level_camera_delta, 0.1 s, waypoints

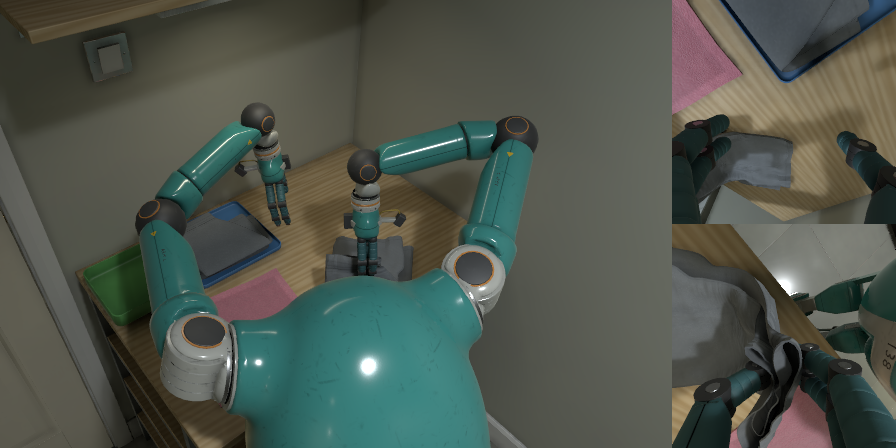R 104 891 836, 8 96 -29, 2 -29 -96, 0, tips 0 -10 146, 12 4 147, -12 5 147. L -90 870 1021, 21 98 0, -2 0 100, 100, tips 0 59 146, 12 -58 147, -12 -58 147. Base. Camera 1820, 3 67 74, 100 -4 0

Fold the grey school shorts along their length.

R500479517507500501501t500526485i500480489m500480489 L499499500500500500501t500500500i500499500m500500500 B500501500
